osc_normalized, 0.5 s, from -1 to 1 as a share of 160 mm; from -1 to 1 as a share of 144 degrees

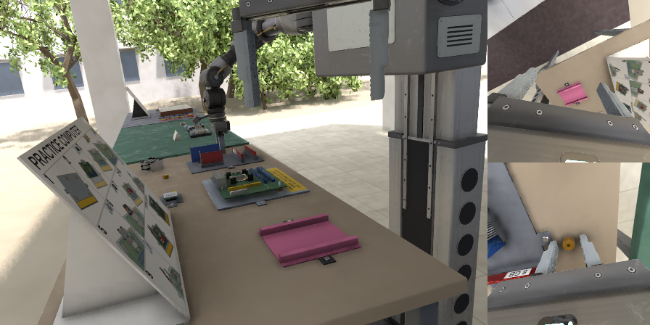R 267 -660 16, 0 0 -100, -14 -99 0, 40. L 510 370 304, 0 0 -100, 69 -73 0, 110. Base. Camera 704 664 334, -36 -90 -26, -91 40 -11

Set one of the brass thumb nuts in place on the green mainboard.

[0.000, 0.000, 0.000, 0.001, -0.001, 0.000, 0.99, 0.000, 0.000, 0.000, 0.000, 0.000, 0.000, -1.00, 0.000, 0.000, 0.000]
